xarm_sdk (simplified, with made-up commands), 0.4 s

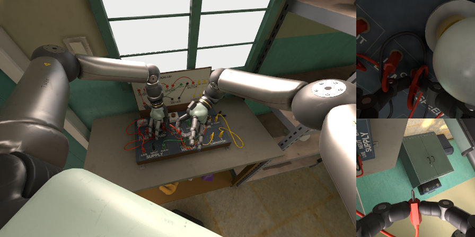R 413 140 215, -81 36 -46, -53 -78 33, 9, tips 0 -15 129, 23 96 134, 0 11 131, -23 95 136. L 515 277 66, -12 -17 -98, 97 -23 -8, 5, tips 0 11 143, 23 -78 145, 0 -11 146, -23 -78 145. Base. Head 22 50. Camera 124 30 684, 59 24 -77, 38 -93 0
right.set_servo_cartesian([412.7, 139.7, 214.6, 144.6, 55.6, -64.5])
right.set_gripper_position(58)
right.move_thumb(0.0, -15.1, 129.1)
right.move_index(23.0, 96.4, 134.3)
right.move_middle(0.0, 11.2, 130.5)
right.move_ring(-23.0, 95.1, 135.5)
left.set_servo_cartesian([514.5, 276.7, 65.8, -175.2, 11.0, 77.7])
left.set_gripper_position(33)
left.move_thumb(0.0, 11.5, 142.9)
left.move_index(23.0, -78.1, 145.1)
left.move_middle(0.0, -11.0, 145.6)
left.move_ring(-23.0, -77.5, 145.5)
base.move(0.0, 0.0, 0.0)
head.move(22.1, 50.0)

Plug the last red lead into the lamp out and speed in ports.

right.set_servo_cartesian([414.2, 140.1, 214.5, 144.5, 55.6, -64.5])
right.set_gripper_position(0)
right.move_thumb(0.0, -11.6, 127.5)
right.move_index(23.0, 96.0, 134.7)
right.move_middle(0.0, 5.8, 128.0)
right.move_ring(-23.0, 98.8, 132.3)
left.set_servo_cartesian([513.7, 277.3, 63.4, -175.0, 11.0, 77.7])
left.set_gripper_position(0)
left.move_thumb(0.0, 8.8, 141.1)
left.move_index(23.0, -92.1, 137.1)
left.move_middle(0.0, -0.9, 140.7)
left.move_ring(-23.0, -94.5, 135.5)
base.move(-0.1, 0.0, 0.0)
